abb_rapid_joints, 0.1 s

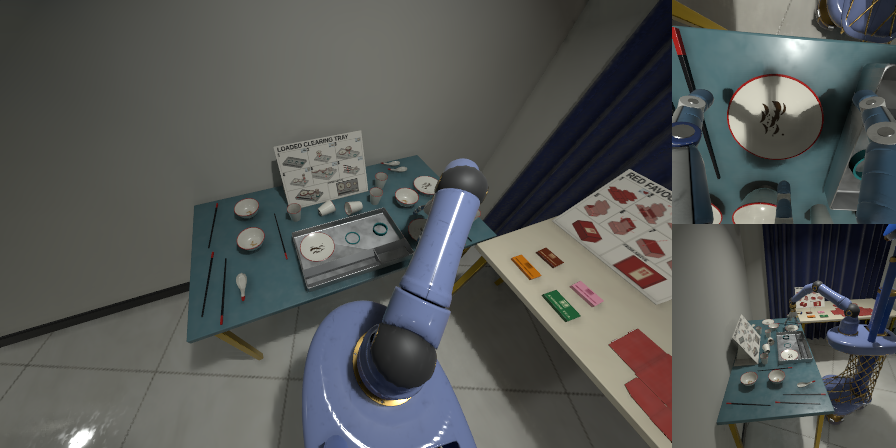R joints 40 60 -1 70 1 51 -112, 496 -380 851, -2 0 -100, 33 94 -1, 142, tips 0 -87 143, 75 43 144, -75 43 144. Torso joints 583. Base. Camera 14 133 1601, 61 -14 -78, -23 -97 0
MoveAbsJ [40.1,59.7,-1.2,70.1,0.6,50.9,-111.7], vmax, fine, tool0;
g_MoveTo 142.1;
Set_thumb [0.0,-87.4,143.5];
Set_index [74.9,43.2,144.2];
Set_middle [-75.1,43.3,144.3];
Set_torso [582.9];
Set_base [0.0,0.0,0.0];

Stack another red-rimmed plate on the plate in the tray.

MoveAbsJ [40.3,60.7,-1.3,69.4,0.4,50.0,-111.9], vmax, fine, tool0;
g_MoveTo 141.6;
Set_thumb [0.0,-87.3,143.5];
Set_index [74.7,43.4,143.9];
Set_middle [-75.0,43.3,144.3];
